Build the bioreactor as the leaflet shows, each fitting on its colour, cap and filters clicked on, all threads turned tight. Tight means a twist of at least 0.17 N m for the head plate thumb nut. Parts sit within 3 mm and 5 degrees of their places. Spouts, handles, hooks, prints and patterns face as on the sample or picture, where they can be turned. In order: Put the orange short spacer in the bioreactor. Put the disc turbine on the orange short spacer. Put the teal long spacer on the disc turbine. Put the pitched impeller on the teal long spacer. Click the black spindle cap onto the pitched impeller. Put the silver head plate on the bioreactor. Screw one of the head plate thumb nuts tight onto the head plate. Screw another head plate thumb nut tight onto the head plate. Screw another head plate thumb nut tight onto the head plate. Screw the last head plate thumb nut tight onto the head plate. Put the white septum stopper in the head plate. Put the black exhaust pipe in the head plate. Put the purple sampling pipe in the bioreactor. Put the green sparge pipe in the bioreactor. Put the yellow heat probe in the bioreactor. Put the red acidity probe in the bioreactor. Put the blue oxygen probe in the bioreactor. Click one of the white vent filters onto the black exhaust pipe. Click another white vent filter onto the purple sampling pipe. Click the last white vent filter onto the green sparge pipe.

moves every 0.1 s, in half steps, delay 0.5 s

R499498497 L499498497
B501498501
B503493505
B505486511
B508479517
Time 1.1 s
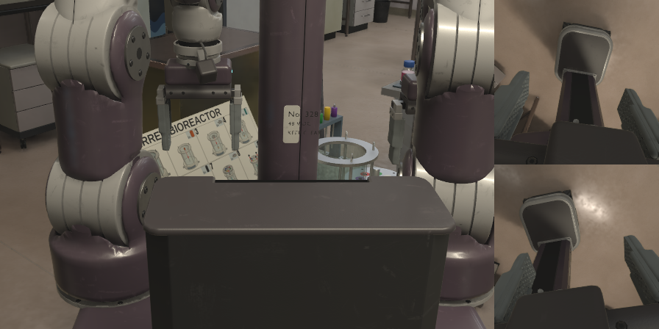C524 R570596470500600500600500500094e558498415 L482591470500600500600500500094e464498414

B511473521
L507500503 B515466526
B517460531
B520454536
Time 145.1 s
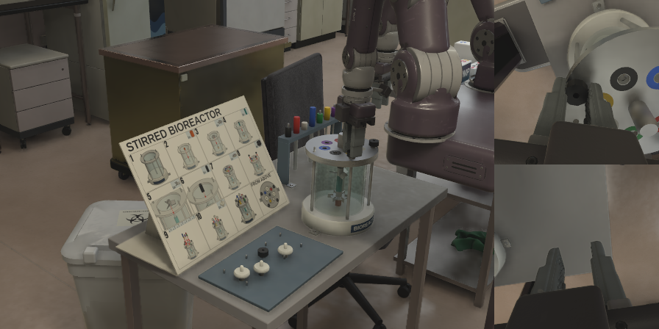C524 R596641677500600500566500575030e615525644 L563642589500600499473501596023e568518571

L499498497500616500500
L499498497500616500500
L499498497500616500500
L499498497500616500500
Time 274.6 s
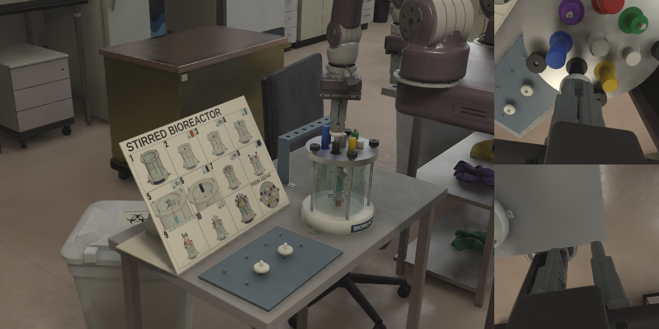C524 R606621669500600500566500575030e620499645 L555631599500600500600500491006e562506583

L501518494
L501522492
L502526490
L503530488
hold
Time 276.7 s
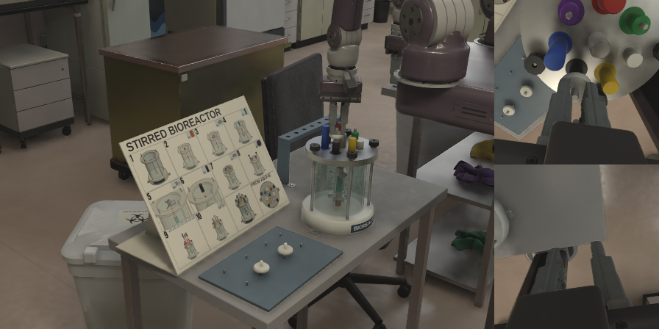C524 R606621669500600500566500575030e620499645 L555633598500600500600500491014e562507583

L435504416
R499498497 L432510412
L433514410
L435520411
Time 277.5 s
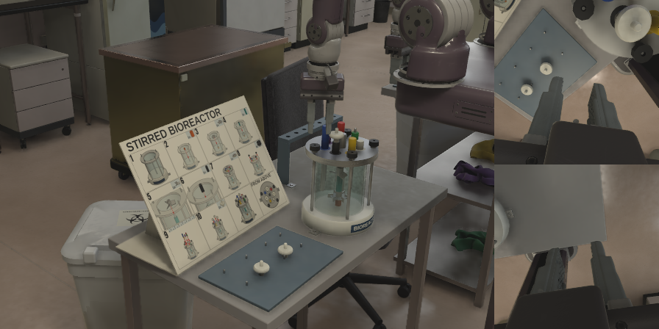C524 R606621669500600500566500575030e620499645 L540626580500600501600500491029e550501569

L447566428
L452576436
L460584447
L468590455
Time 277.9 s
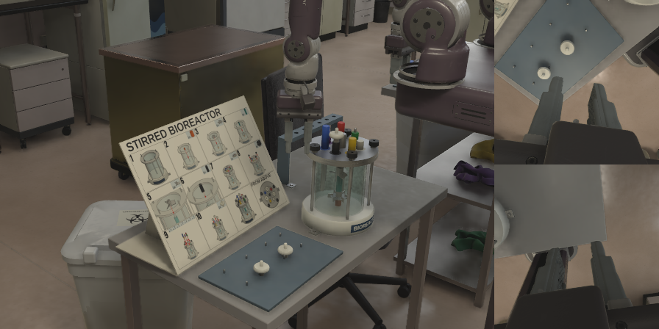C524 R606621669500600500566500575030e620499646 L527632563500600500600500491029e538506557

L472596465
L479598473499500502500
L486594483
L492586490
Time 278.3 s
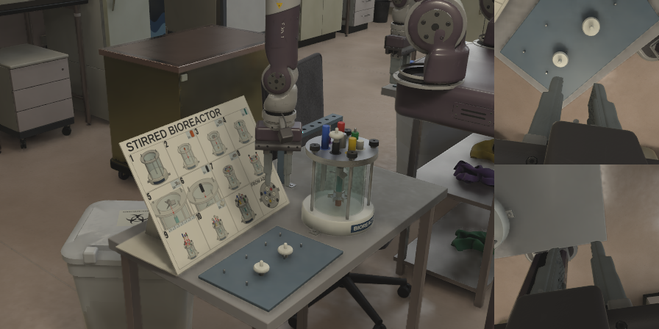C524 R606621669500600500566500575030e620499646 L516645549500600500600500491029e524519547

L495566496
Re498500504 L501546498e553554494
L502526501
L504510500
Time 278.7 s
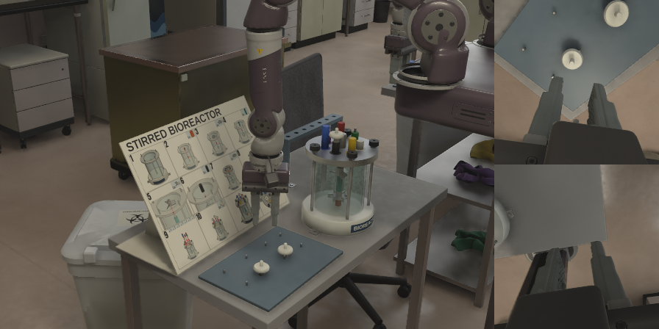C524 R606621669500600500566500575030e620499646 L510665541501600500600499491029e516538540

hold
hold
hold
hold
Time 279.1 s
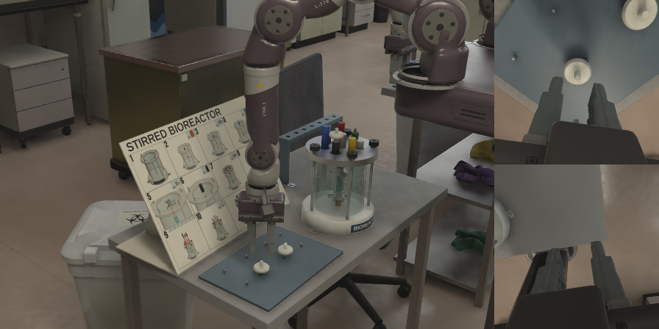C524 R605621669500600500566500575030e620499646 L508680540501600500600499491029e518553538

hold
L504498502
hold
hold
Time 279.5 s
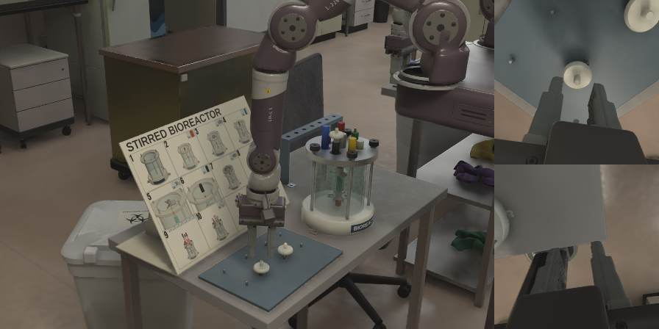C524 R606621669500600500566500575030e620499646 L509681540500600500600500491029e522555538

hold
L502506501
L504514502
L504524500
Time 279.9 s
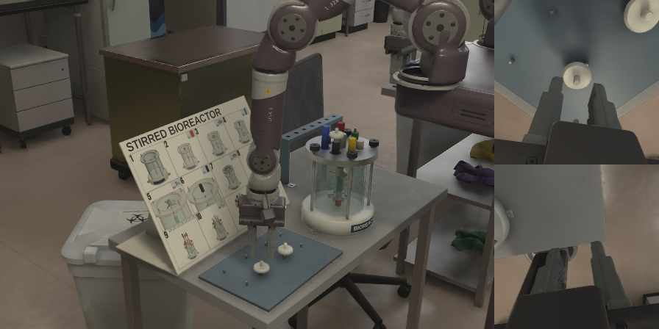C524 R606621669500600500566500575030e620499646 L509681540500600500600500491029e522555538

L503528499
L502524501
L500514500
L503506499
hold
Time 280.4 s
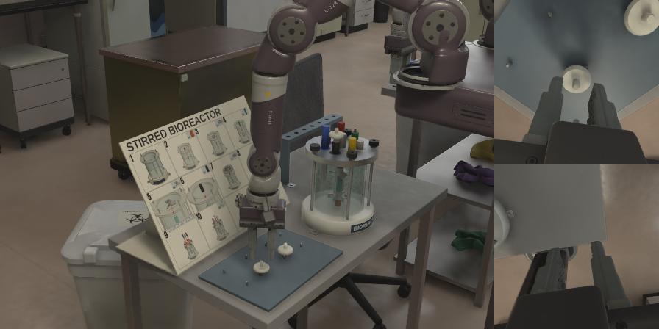C524 R606621669500600500566500575030e620499646 L509684540500600500600500491029e521557539

hold
L500498500500500500471
hold
hold
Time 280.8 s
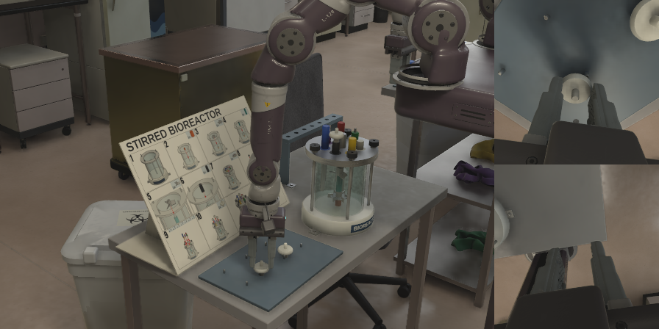C524 R606621669500600500566500575030e620499646 L509688540500600500600500491029e521562539

hold
hold
hold
L503484499e509486500
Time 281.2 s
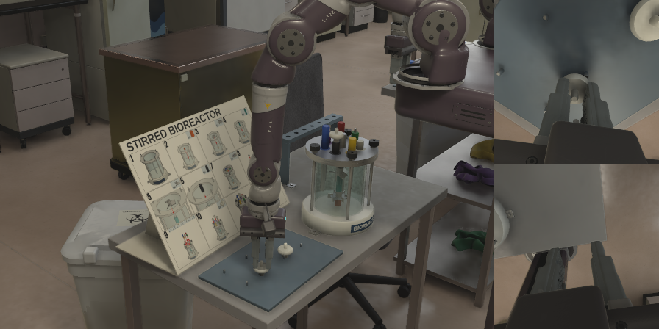C524 R606621669500600500566500575030e620499646 L509688540500600500600500491007e521562539

Re500500500 L503464499e514468498
Re502502496 L502434501e513438500
L506410505
L508392512
L513388519
L518388528
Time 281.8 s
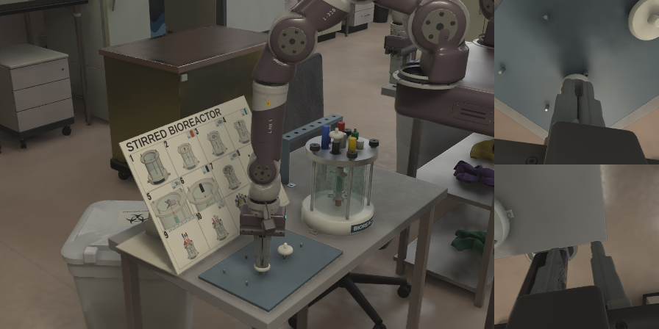C524 R605621669500600500566500575030e620499646 L509686540500600500600500491006e522561539

L525392538
L530400549
L535406558
L541414569
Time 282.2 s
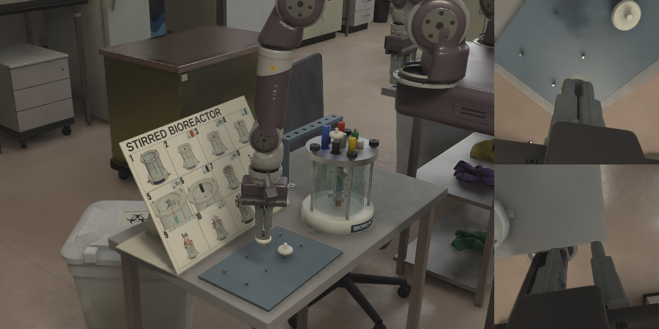C524 R606621669500600500566500575030e620499646 L510668542499600500600501491006e525545539

L546424578
L550436584
L552444588
L554454593
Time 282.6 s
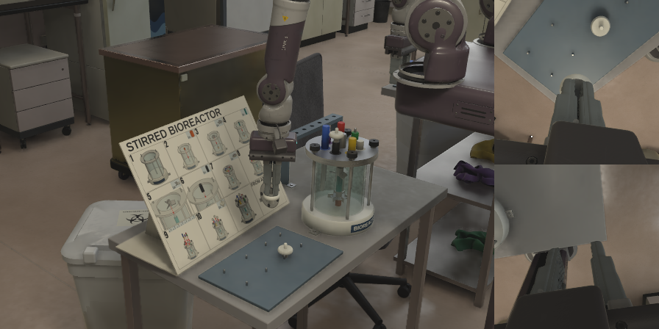C524 R606621669500600500566500575030e620499646 L515646550499600499600501491006e533524544

L557462596
L559470597
L558476599
L560482600503500497500
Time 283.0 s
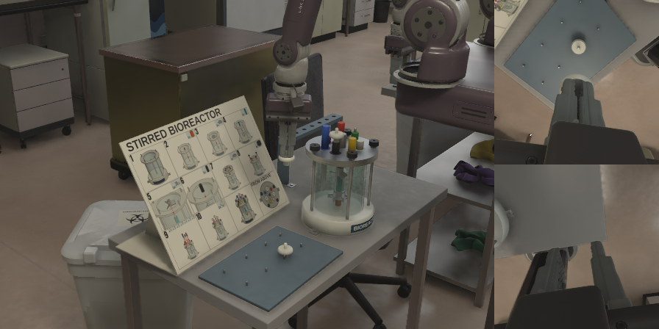C524 R606621669500600500566500575030e620499646 L524631567499600499600501491006e545510553

L559486602
L557492596
L554498588
L543508570
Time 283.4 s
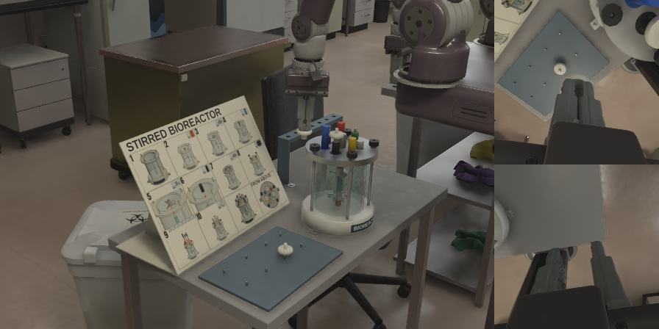C524 R606621669500600500566500575030e620499646 L535624586499600499600501491006e556505562

L530514549
L517514525
L505510509
L500504500
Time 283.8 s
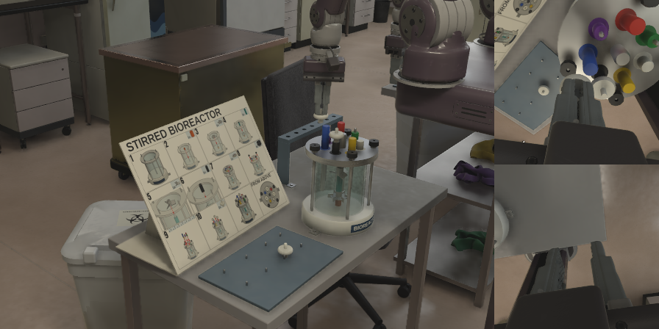C524 R606621669500600500566500575030e620499646 L546622607499600499600501491006e563506572

hold
hold
hold
hold
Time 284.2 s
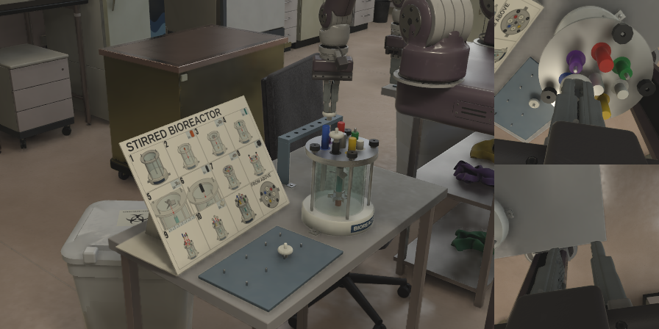C524 R606621669500600500566500575030e620499646 L552625616500600500600500491006e566510579

hold
L500500496
hold
L500498496
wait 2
L499508497
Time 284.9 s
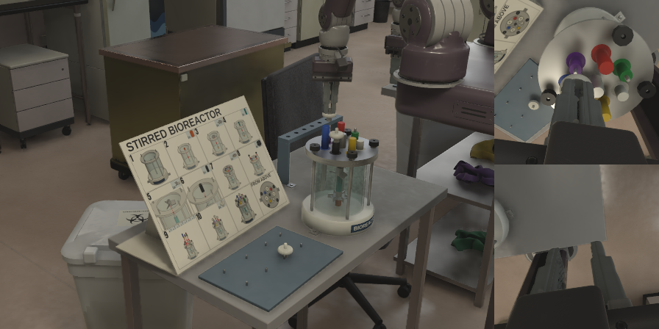C524 R606621669500600500566500575030e620499646 L552625616500600500600500491006e566510579

L499516497
L501520498
L501520498
L501518498
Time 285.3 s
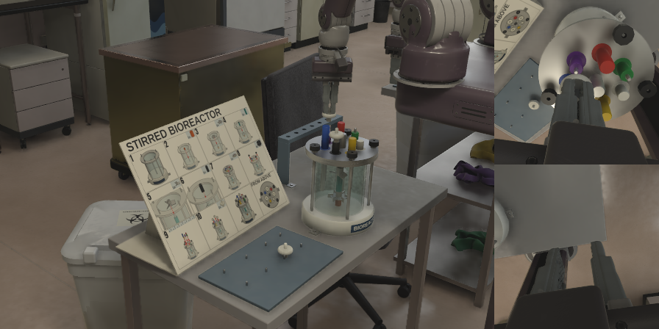C524 R606621669500600500566500575030e620499646 L551625616500600500600500491006e566510579

L499514497
hold
L502502496
hold
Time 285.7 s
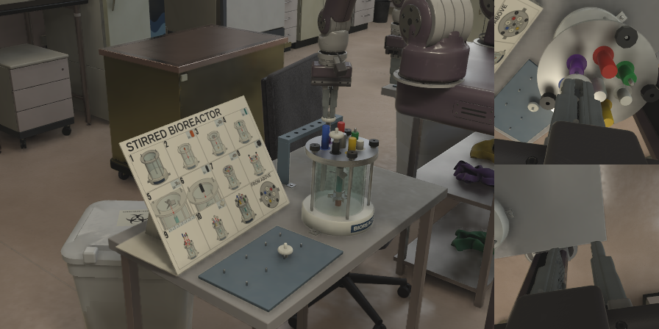C524 R606621669500600500566500575030e620499646 L551629616500600500600500491006e565512580

hold
L500504496
L500512496
L502516495
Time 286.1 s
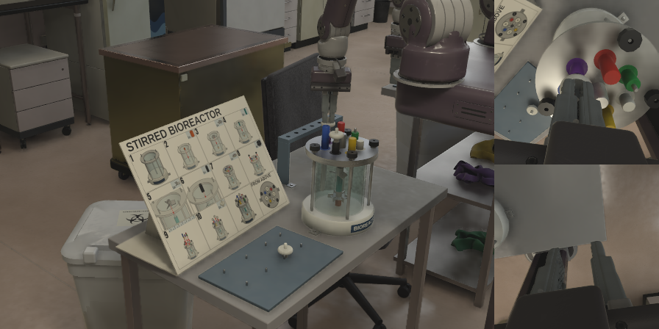C524 R606621669500600500566500575030e620499646 L551631616500600500600500491006e565515582

L503520493
L502526490
L502530490
L502532490
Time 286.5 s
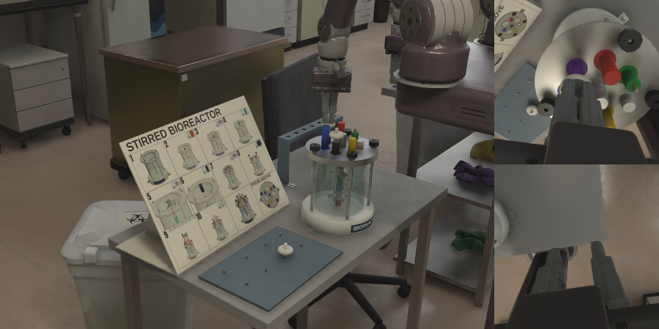C524 R606621669500600500566500575030e620499646 L551632616500600500600500491006e565515582

hold
hold
L503532488
hold
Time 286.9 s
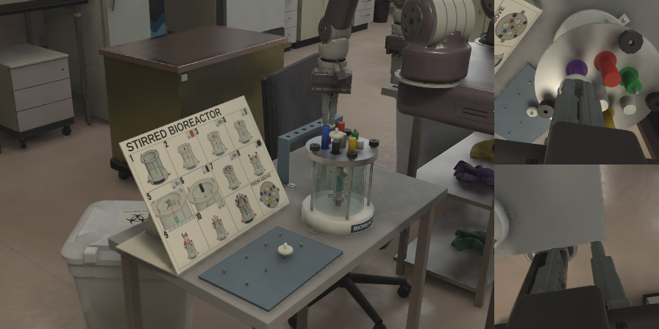C524 R606621669500600500566500575030e620499646 L551632616499600501600501491006e565515582

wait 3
L502526490
L501516492
L501508494
L500502496498500499510
L500500496498500499508
hold
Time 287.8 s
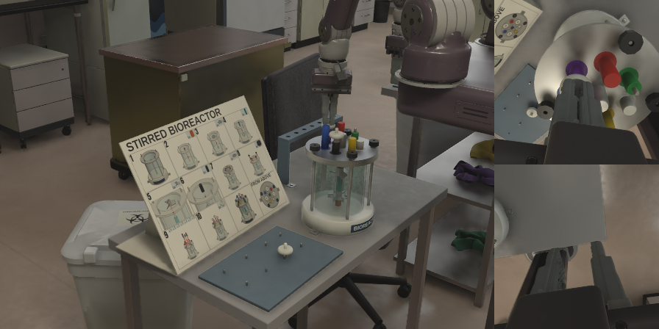C524 R606621669500600500566500575030e620499646 L551633616499600501600501491006e565516582

hold
hold
hold
hold
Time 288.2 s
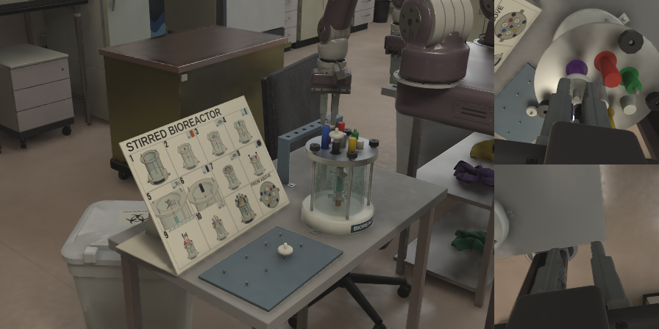C524 R606621669500600500566500575030e620499646 L551633616500600500600500491016e565516582

L501486498
L500472496
L494462484
L485464465500500500515
L471478438
L459494416
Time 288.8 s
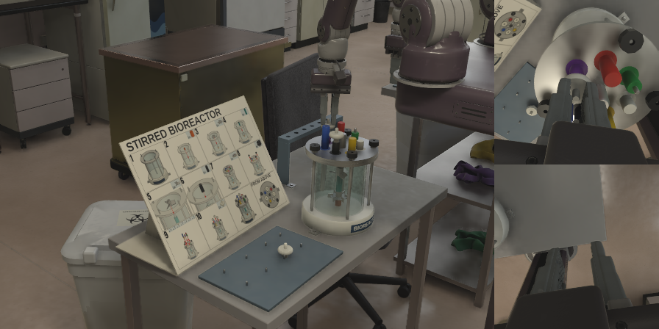C524 R606621669500600500566500575030e620499646 L551633616500600500600500491014e565516582

L452506403
L452514399
L453524400
L454534402
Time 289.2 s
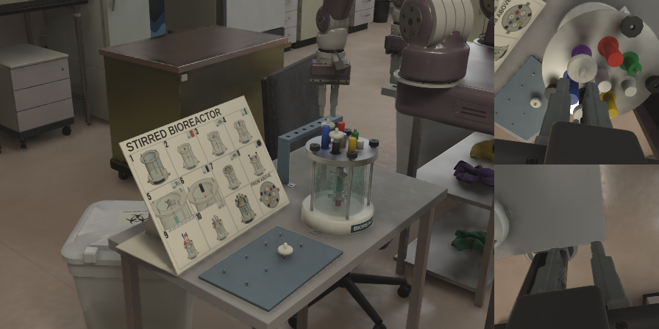C524 R606621669500600500566500575030e620499646 L549625611500600500600500491029e565510578

L456546408
L458556413
L462568419
L465578427
